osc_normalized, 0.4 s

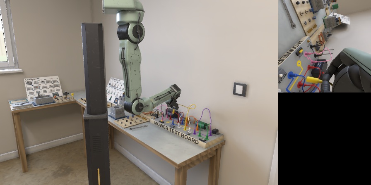R 467 337 183, 58 27 -77, -39 92 2, 0, tips 23 49 128, 26 62 130, 8 53 77, -14 51 69. Base. Camera -58 -1091 671, 16 96 -23, 99 -16 0

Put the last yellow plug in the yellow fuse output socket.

[-0.107, 0.532, -0.174, 0.130, -0.376, 0.082, 1.00, 0.006, 0.012, -0.013, 0.008, -0.009, -0.012, 0.000, 0.000, 0.000, 0.000, 0.000, 0.000, 0.000, 0.000, 0.000]
